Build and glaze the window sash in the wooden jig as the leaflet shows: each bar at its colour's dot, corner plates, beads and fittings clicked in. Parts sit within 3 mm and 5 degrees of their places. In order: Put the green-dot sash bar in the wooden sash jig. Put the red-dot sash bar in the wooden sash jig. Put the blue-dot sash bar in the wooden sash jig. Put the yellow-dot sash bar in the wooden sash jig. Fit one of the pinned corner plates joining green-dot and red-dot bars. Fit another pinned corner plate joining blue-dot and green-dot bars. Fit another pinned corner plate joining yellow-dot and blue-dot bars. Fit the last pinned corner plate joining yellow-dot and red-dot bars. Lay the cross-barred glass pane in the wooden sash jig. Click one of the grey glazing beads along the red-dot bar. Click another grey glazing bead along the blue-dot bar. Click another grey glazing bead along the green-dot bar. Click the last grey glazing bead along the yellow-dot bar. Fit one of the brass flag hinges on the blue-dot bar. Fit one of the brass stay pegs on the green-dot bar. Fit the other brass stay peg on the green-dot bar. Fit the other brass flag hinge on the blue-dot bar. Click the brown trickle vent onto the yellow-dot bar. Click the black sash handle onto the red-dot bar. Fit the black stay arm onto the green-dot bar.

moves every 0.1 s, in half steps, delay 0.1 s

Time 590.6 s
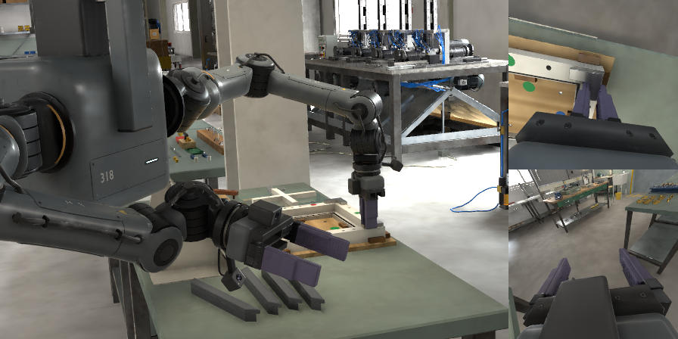C511 R521578488586526457455500411094e416542450 L563629705501600501527500404017e496533721

hold
L499500498
hold
hold
hold
L500500500
hold
hold
hold
L500500500500500500510
L500500500500500500509
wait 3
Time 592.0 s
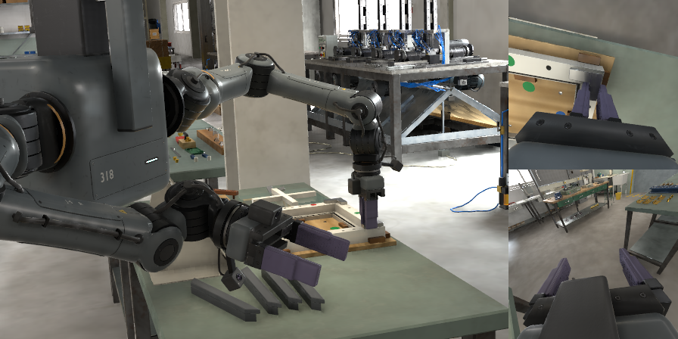C511 R521578488586526457455500411094e416541450 L563629705501600500527500404025e496533721

hold
L498496501
L497476502
L489458513501496502506
L465464543505482501500
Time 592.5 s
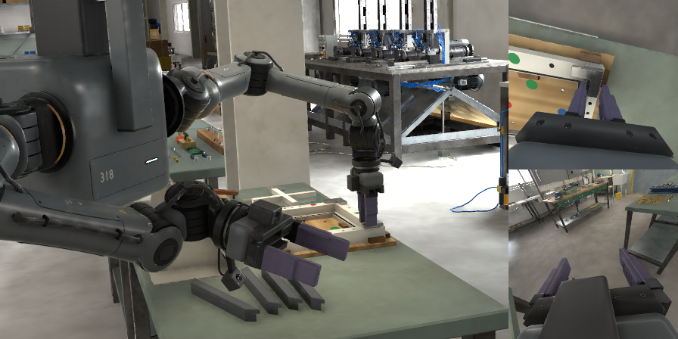C511 R521577488586526457455500411094e416541450 L562626705501600500527500404026e495532721

L440480572510472501500
L429492585511468503500
L429496585510466501500
R502500499 L431496584512466500500e447464508
L429496585512468500500
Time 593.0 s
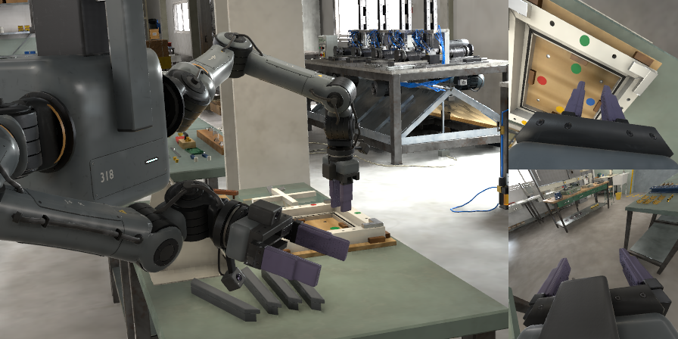C511 R521577488586526457455500410094e416541450 L545621726498600509553509415032e483520724

L429498585511468498500
L429498585512466497500
L431498584512466497500
L431498584512468497500e459484501
L429500585514468496500e460490502
